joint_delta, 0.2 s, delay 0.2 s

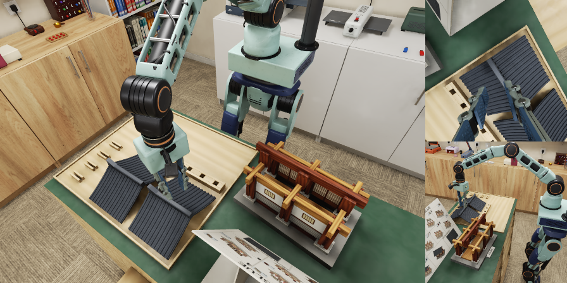R joints 0 53 16 65 -14 65 -56, 653 93 149, -1 0 -100, 95 -30 -1, 32. Torso joints 433. Base. Camera 880 407 691, -54 -43 -72, -57 82 -6

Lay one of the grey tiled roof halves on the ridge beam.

R529532527478467494342500 B500500500
